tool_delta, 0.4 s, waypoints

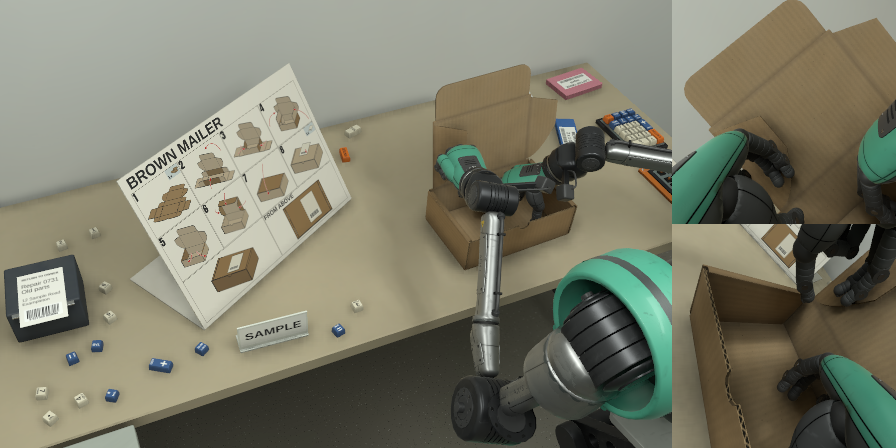R 340 1072 1098, 0 100 0, -92 0 38, 59, tips 15 9 124, 24 83 125, 6 82 125, -10 41 64, -21 39 58. L 228 975 1101, -8 88 46, 17 47 -87, 29, tips 15 -24 124, 24 -70 125, 7 -67 125, -10 -40 66, -22 -39 60. Base. Camera 1089, 0 70 71, 100 0 0

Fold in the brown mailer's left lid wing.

R499498513501500500499t501502500i500500500m500502500r500500500l501500499 L501497504499498497501t500499499i500500500m501496501r500500499l500500500 B500500500
